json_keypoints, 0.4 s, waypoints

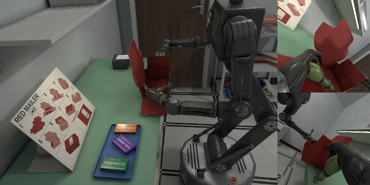R 381 -193 896, 13 71 -69, 12 68 73, 72, tips 15 -13 123, 15 106 124, 6 44 74, -10 40 66, -22 39 60. L 413 80 894, 1 -100 -8, -100 -1 -6, 75, tips 15 16 122, 18 -105 124, 6 -44 74, -10 -41 66, -21 -39 59. Base. Camera 308 1133 1517, 16 -83 -53, -99 -13 -8
{"right": {"points": [365.0, -278.9, 978.6, 375.2, -224.5, 862.6, 385.9, -162.0, 929.5], "thumb": [14.7, -12.6, 122.9], "index": [15.1, 105.5, 123.7], "middle": [5.8, 43.6, 74.2], "ring": [-10.1, 40.3, 66.1], "little": [-21.7, 38.6, 59.6]}, "left": {"points": [411.6, 200.1, 904.1, 365.6, 80.1, 891.6, 460.8, 80.9, 897.0], "thumb": [14.9, 15.7, 121.5], "index": [18.2, -105.4, 123.9], "middle": [6.1, -43.9, 74.0], "ring": [-9.8, -40.7, 65.5], "little": [-21.3, -39.0, 59.3]}, "base": [0.0, 0.0, 0.000]}

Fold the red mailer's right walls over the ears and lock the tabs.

{"right": {"points": [365.0, -278.9, 978.7, 375.3, -224.6, 862.6, 386.0, -161.9, 929.6], "thumb": [14.7, -12.6, 123.0], "index": [15.2, 109.1, 122.2], "middle": [5.8, 43.6, 74.1], "ring": [-10.4, 40.3, 66.4], "little": [-21.1, 38.8, 60.1]}, "left": {"points": [408.9, 199.2, 894.1, 359.5, 78.9, 885.2, 461.3, 80.2, 884.8], "thumb": [14.7, 22.6, 118.6], "index": [15.5, -105.0, 123.8], "middle": [6.0, -43.5, 74.7], "ring": [-9.8, -40.7, 65.3], "little": [-21.0, -39.1, 59.1]}}
